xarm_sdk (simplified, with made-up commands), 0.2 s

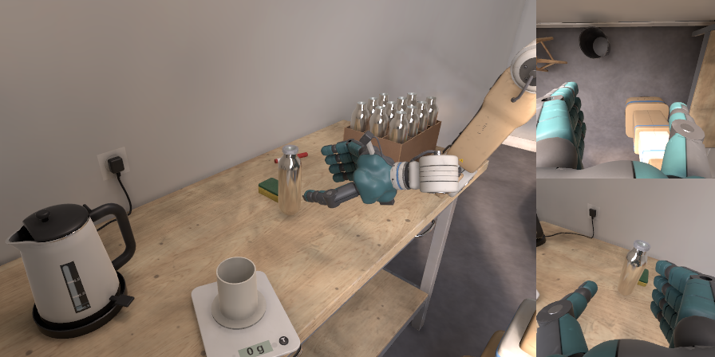R 310 -564 1069, 14 -93 -34, -95 -22 22, 103, tips 0 -66 180, 43 63 184, 14 63 184, -14 63 184, -43 63 184. L 653 241 951, 0 0 -100, 0 -100 0, 156, tips 0 97 180, 43 -93 183, 14 -93 183, -14 -93 183, -43 -93 183. Camera 967 -87 1513, -61 -63 -48, -71 70 -2
right.set_servo_cartesian([309.7, -564.0, 1069.0, 146.4, -66.2, -45.5])
right.set_gripper_position(560)
right.move_thumb(0.0, -66.1, 180.4)
right.move_index(42.7, 62.7, 183.7)
right.move_middle(14.2, 62.7, 183.7)
right.move_ring(-14.2, 62.7, 183.7)
right.move_little(-42.7, 62.7, 183.7)
left.set_servo_cartesian([653.3, 241.5, 950.7, -180.0, 0.2, 0.0])
left.set_gripper_position(850)
left.move_thumb(0.0, 96.6, 180.2)
left.move_index(42.7, -93.4, 183.4)
left.move_middle(14.2, -93.4, 183.4)
left.move_ring(-14.2, -93.4, 183.4)
left.move_little(-42.7, -93.4, 183.4)

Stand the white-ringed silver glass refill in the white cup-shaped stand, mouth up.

right.set_servo_cartesian([293.6, -583.2, 1071.3, 147.4, -68.0, -47.9])
right.set_gripper_position(565)
right.move_thumb(0.0, -66.7, 180.4)
right.move_index(42.7, 63.1, 183.7)
right.move_middle(14.2, 63.1, 183.7)
right.move_ring(-14.2, 63.1, 183.7)
right.move_little(-42.7, 63.1, 183.7)
left.set_servo_cartesian([653.1, 241.6, 950.2, -180.0, 0.1, 0.1])
